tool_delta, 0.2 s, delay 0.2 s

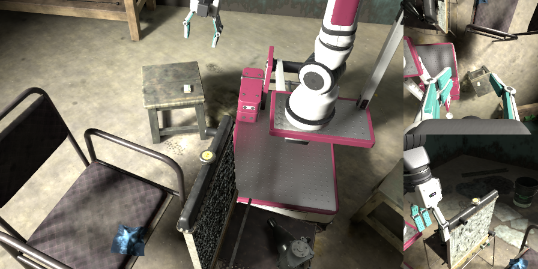R -6 633 930, -13 99 4, -96 -13 24, 79. Camera 1696, -1 77 64, 100 1 0

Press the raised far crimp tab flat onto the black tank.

R574442477489499505483
